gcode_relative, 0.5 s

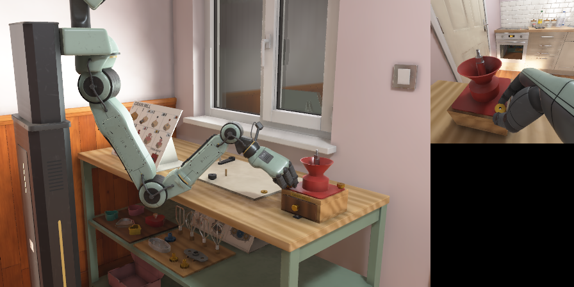R 576 -403 101, 60 1 -80, 3 -100 0, 9, tips 20 36 149, 21 75 150, 8 52 83, -13 49 74. Base. Camera -444 -1419 573, 56 80 -23, 82 -57 0

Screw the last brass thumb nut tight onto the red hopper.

G91 G1 X0.8 Y1.4 Z0.0 A0.1 B0.0 C-17.2 S0.0
M100 (thumb) 0.5 2.8 -1.0
M100 (index) 0.5 -2.5 -1.7
M100 (middle) 0.2 1.2 -6.2
M100 (ring) 0.0 1.4 -3.8
